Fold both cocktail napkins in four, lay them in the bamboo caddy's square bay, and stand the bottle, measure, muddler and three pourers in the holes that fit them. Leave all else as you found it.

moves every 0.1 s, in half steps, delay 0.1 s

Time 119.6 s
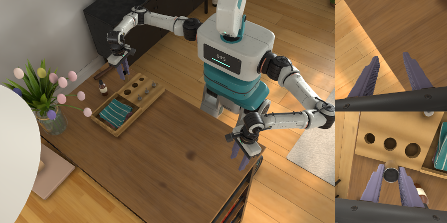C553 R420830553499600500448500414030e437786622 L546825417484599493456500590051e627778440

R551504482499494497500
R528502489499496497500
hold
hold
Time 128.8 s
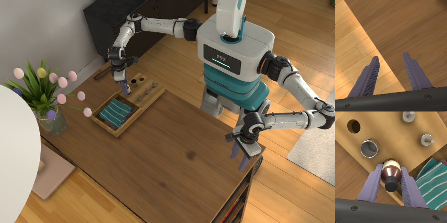C553 R417841539500600500502500400037e433788611 L546825417484598493456500590051e627778440

R500500500
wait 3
R500500500500500500510
R500500500500500500504
hold
hold
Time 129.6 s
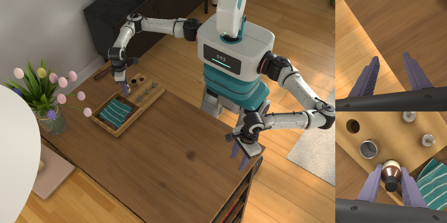C553 R417841539500600500502500400047e433788611 L546825417484598493456500590051e627778440

hold
hold
hold
hold
hold
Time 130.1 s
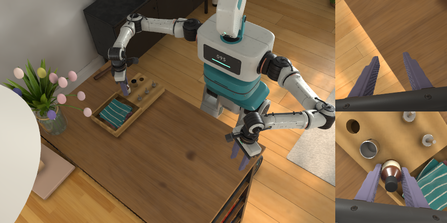C553 R417841539500600500502500400041e433788611 L546825417484598493456500590051e627778440

hold
R500500500500500500510
R500496500
R500488500
R500466500
R500442500
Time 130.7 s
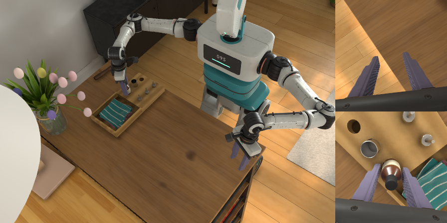C553 R417838539500600500502500400051e433788610 L546825417484598493456500590051e627778440

R500424500
R498418503
R489428522498494508500
R476444544493484515500
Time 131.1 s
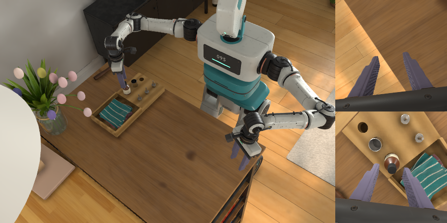C553 R416821541497600499503499400051e432784609 L546825417484599493456500590051e627778440

R463468569491476523497
R453490586488472528500
R450498591486470531500
R449498593488468532500
